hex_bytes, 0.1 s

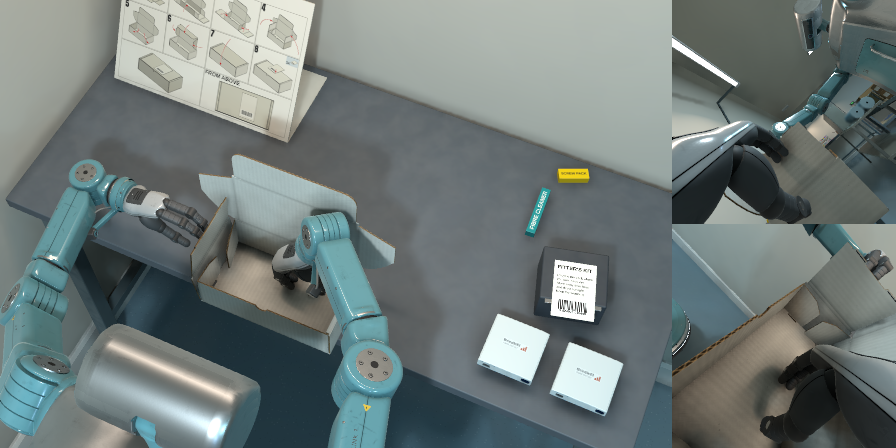R -79 1627 866, 28 96 -6, -86 28 42, 50, tips 15 14 124, 21 79 126, 4 80 125. L -285 1544 926, 75 56 -34, -51 83 23, 63, tips 15 -8 125, 21 -86 125, 4 -86 125. Base. Camera 2454, -1 85 52, 100 1 0

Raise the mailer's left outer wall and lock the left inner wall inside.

8008008008008008005FA8008008008008008008008008007ED7C586F7727FF80555F800800800800800800800800800800800800
